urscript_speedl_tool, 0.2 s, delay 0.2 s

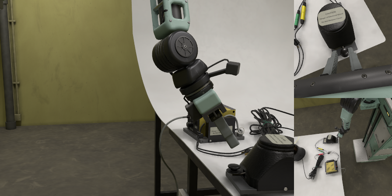R 182 216 701, 56 83 -2, -4 0 -100, 27. Camera 326, 0 18 98, 100 0 0

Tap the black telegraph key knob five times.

speedl(in_tool([0.001, 0.003, -0.150, 0.01, 0.00, 0.00]), a=5)
rq_move(5)
